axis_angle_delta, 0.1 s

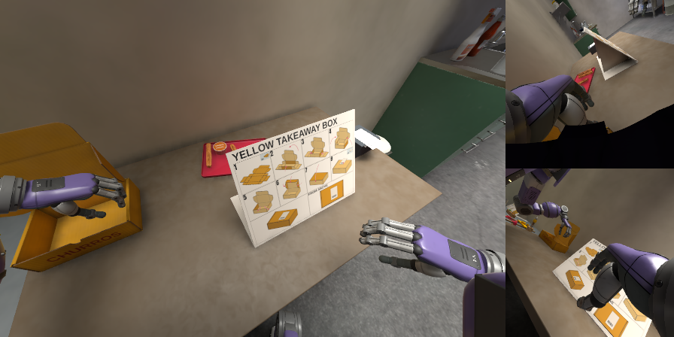R 257 -267 930, 31 53 -79, 39 69 61, 62, tips 15 8 124, 21 85 125, 4 86 125, -12 86 122. L 357 351 938, 10 -14 -98, -58 80 -17, 32, tips 15 -23 125, 22 -70 125, 4 -70 125, -13 -71 122. Base. Head -1 50. Camera 159 2 1319, 65 -1 -76, -1 -100 0

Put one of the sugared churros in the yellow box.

right position: 0.1 -0.2 -0.1; rotation: 0.84 0.53 0.05 0.2; gripper: 6.2; thumb: 0.0 0.0 0.0; index: 0.0 0.0 0.0; middle: -0.1 0.0 0.0
left position: 0.1 -0.2 0.0; rotation: 0.86 0.50 -0.08 0.1; gripper: 3.2; thumb: 0.0 0.0 0.0; middle: 0.0 0.1 0.0; ring: 0.0 0.0 0.0
base: 1.4 -1.6 -5.1
head: -0.1 0.0
